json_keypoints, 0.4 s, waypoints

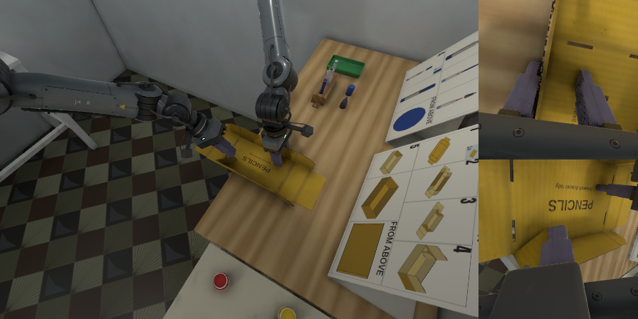R 285 -122 856, 61 21 -77, 72 25 64, 0. L 422 -39 817, 24 2 -97, -1 -100 -3, 43. Base. Camera 530 -448 1445, -30 45 -84, 86 50 -4
{"right": {"points": [211.6, -146.8, 948.2, 277.4, -124.3, 850.0, 291.9, -119.3, 862.8]}, "left": {"points": [393.0, -41.9, 933.4, 421.6, -70.3, 816.2, 422.0, -7.5, 817.9]}, "base": [0.0, 0.0, 0.000]}

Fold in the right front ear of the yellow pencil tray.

{"right": {"points": [195.7, -79.3, 975.5, 261.5, -56.8, 877.2, 275.9, -51.8, 890.0]}, "left": {"points": [391.1, -41.8, 925.3, 420.1, -68.6, 807.7, 420.2, -5.5, 810.3]}, "base": [0.2, 0.0, 0.000]}
